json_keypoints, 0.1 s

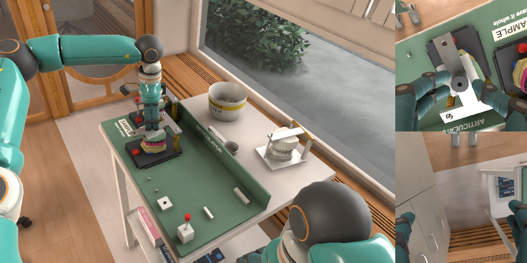R 436 -55 1081, 0 0 -100, 0 100 0, 126, tips 0 -75 146, 12 74 147, -12 74 147. L 428 530 993, 0 0 -100, 28 96 0, 30, tips 0 24 145, 12 -23 147, -12 -23 147. Camera 238 -143 1553, 35 68 -65, 91 -40 7
{"right": {"points": [435.7, -54.9, 1200.8, 435.9, -127.9, 1080.7, 435.9, 18.2, 1080.8], "thumb": [0.0, -74.9, 145.6], "index": [11.5, 73.6, 146.7], "middle": [-11.5, 73.6, 146.7]}, "left": {"points": [427.5, 529.8, 1113.4, 434.5, 554.2, 993.5, 420.7, 506.2, 993.3], "thumb": [0.0, 23.8, 145.3], "index": [11.5, -23.3, 146.9], "middle": [-11.5, -23.0, 146.7]}}

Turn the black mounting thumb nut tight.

{"right": {"points": [435.7, -55.1, 1200.7, 435.9, -128.1, 1080.6, 435.9, 18.0, 1080.7]}, "left": {"points": [426.3, 530.6, 1113.4, 420.8, 554.2, 993.2, 432.4, 505.8, 993.5], "thumb": [0.0, 23.3, 145.2], "index": [11.5, -23.1, 146.9], "middle": [-11.5, -22.5, 146.5]}}
